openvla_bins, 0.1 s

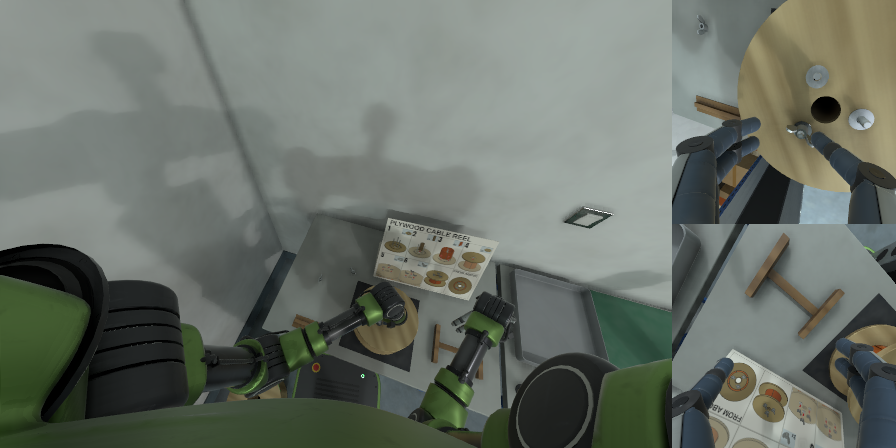R 465 322 802, 0 56 83, -90 35 -24, 112, tips 0 -65 145, 12 64 147, -12 64 147. L 145 339 836, -27 49 83, 94 33 11, 55, tips 0 38 145, 12 -33 146, -12 -34 146. Base. Camera 1033, 0 -56 -83

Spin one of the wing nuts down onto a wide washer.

128 128 128 128 128 128 227 128 128 128 128 128 128 128 128 128 127 130 127 128 128 128 107 128 127 128 128 128 128 128 128 128 128 128 128
